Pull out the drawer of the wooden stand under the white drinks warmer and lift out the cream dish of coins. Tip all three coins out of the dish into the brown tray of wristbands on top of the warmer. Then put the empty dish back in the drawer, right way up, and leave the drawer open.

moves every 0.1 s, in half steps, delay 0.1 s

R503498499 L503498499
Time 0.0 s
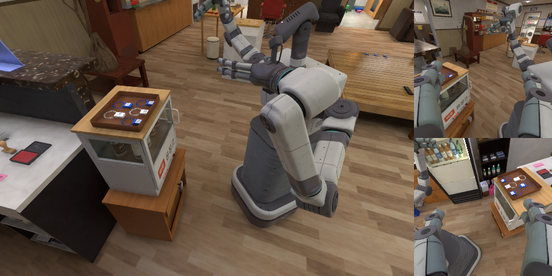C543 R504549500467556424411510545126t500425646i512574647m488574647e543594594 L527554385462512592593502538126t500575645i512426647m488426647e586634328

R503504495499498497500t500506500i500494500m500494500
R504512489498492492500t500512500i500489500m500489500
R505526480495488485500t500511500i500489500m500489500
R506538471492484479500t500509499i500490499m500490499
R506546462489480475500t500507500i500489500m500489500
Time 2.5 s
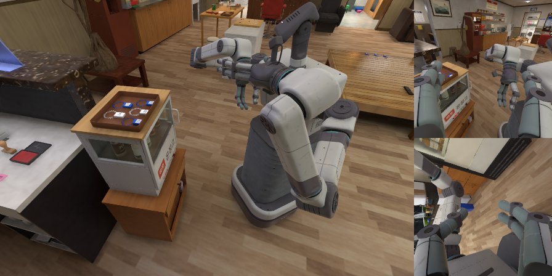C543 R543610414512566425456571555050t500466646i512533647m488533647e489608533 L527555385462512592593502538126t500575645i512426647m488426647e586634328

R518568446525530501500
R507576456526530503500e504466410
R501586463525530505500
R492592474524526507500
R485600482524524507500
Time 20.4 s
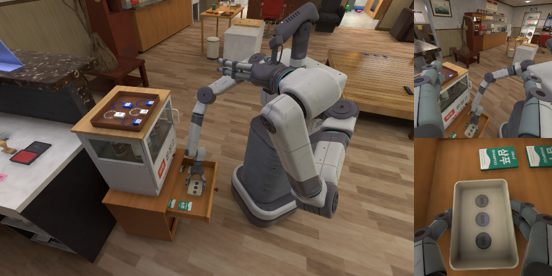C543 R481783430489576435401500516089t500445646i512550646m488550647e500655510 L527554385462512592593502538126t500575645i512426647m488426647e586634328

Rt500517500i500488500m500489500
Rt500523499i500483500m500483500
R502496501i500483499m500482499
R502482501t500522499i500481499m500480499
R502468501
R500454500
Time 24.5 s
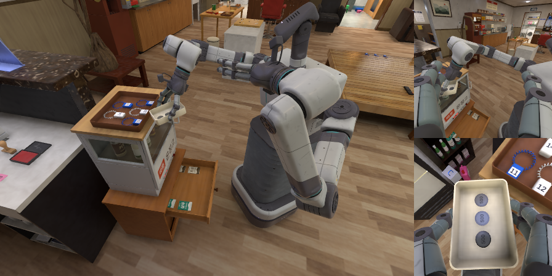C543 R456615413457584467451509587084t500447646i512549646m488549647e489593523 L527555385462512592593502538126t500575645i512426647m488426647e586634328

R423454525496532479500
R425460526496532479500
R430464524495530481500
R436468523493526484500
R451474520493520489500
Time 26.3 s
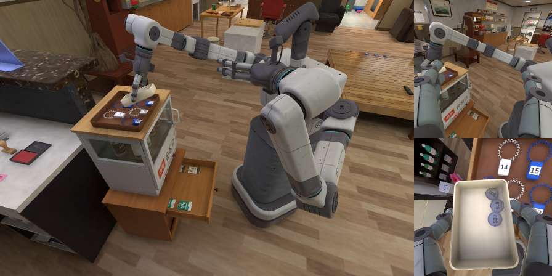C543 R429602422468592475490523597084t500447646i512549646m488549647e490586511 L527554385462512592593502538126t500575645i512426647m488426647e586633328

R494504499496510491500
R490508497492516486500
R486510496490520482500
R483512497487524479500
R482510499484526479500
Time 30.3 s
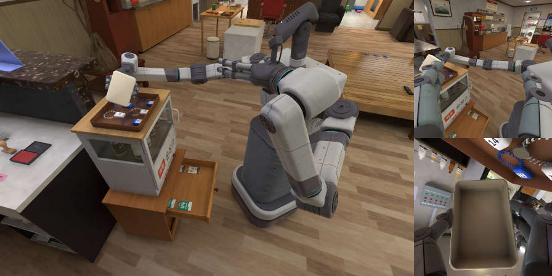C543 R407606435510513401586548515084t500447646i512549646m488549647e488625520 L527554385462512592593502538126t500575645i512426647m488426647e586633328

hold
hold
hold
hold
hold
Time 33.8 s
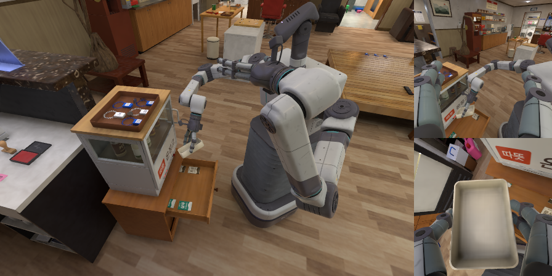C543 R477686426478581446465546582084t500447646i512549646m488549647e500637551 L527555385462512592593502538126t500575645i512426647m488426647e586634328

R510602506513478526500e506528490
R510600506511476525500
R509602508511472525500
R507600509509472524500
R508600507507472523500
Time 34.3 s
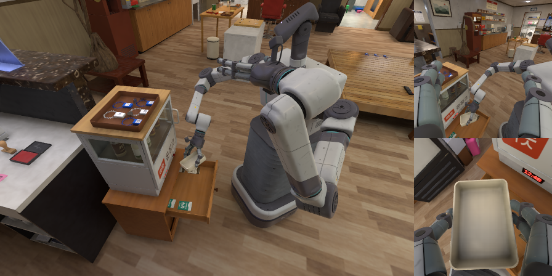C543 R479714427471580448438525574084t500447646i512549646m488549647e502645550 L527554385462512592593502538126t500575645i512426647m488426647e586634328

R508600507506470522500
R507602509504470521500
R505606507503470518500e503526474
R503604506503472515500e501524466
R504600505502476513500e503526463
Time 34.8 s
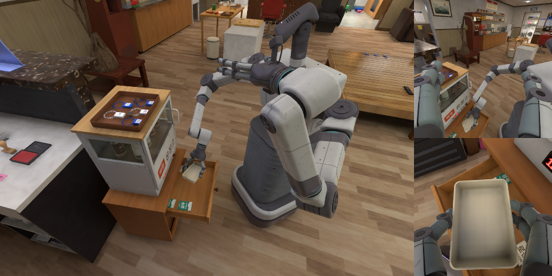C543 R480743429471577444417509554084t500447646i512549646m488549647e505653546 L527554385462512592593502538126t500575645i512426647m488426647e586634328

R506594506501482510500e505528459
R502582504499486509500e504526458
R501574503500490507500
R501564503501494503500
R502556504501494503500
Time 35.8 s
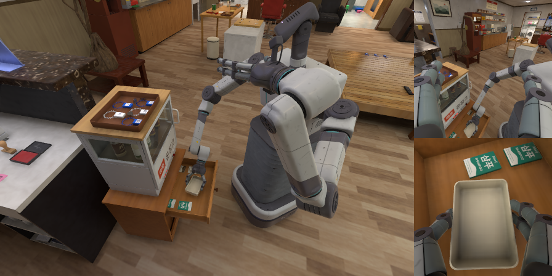C543 R480780430474576440408500539084t500447646i512549646m488549647e508664528 L527554385462512592593502538126t500575645i512426647m488426647e586633328

R500518500
R502508501
R503500502
hold
hold
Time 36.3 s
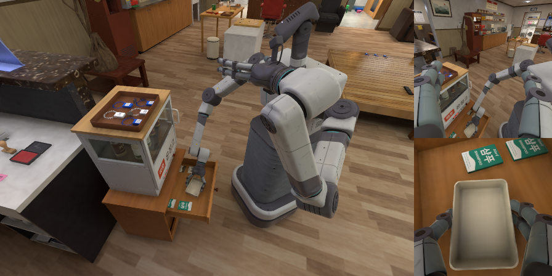C543 R480783430475575440408500539084t500447646i512549646m488549646e508665523 L527554385462512592593502538126t500575645i512426647m488426647e586633328

R505500503500500500500t500517500i500487500m500487500
Rt500506500i500496500m500495500
Rt500499500i500501500m500501500
R504496505t500499500i500501500m500501500
R504482505t500499500i500502500m500502500
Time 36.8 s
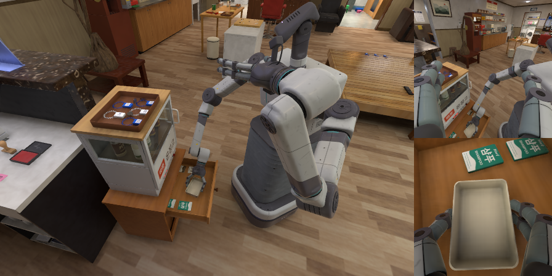C543 R480783430474575440408500539087t500445645i512550646m488550646e509666524 L527555385462512592593502538126t500575645i512426647m488426647e586634328

R504464505t500498500i500502500m500502500
R506438506t500495500i500506500m500506500
R513420510t500490500i500511500m500511500
R523408509t500488500i500515500m500515500e494470561
R535406507i500511500m500511500e498472559
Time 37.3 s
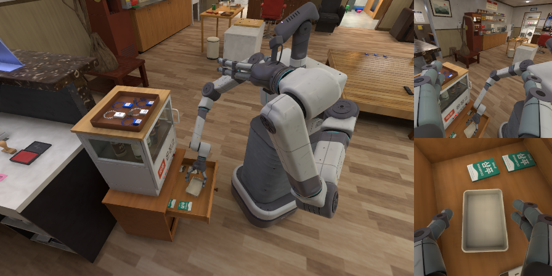C543 R482769432474576440408500539103t500438646i512559647m488558647e508662534 L527554385462512592593502538126t500575645i512426647m488426647e586634328

R548408501t500496500e504480553
R557414498e509486544
R557422498e509488536
R551432500e505488526
R539450500
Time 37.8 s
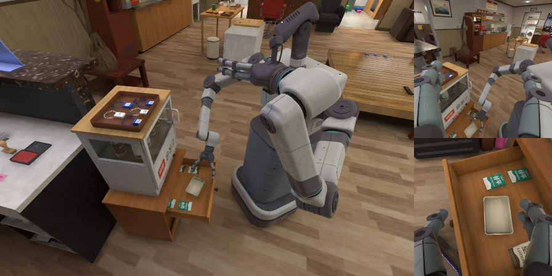C543 R495747432474576440408500539118t500432645i512567647m488567647e510657549 L527554385462512592593502538126t500575645i512426647m488426647e586633328

R528466500
R513482498
R504492500
hold
hold
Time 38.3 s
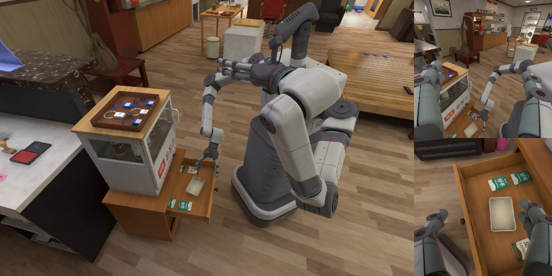C543 R499741432475576440408500539118t500432645i512567647m488567647e510656552 L527555385462512592593502538126t500575645i512426647m488426647e586634328

hold
hold
R499498502
R497498501
hold
R502498501
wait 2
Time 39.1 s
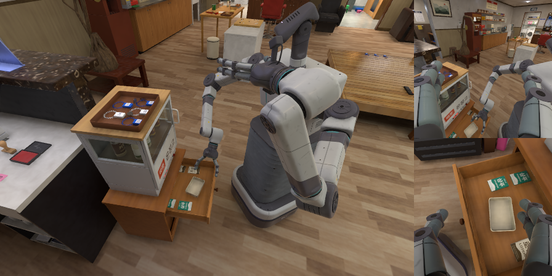C543 R499741432475576440408500539118t500432645i512567647m488567647e510656552 L527554385462512592593502538126t500575645i512426647m488426647e586634328

hold
hold
hold
hold
hold
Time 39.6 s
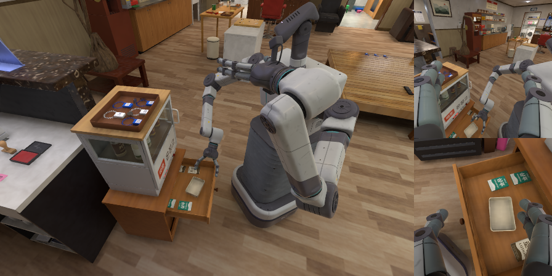C543 R499741432475576440408500539118t500432645i512567647m488567647e510656552 L527554385462512592593502538126t500575645i512426647m488426647e586634328

done
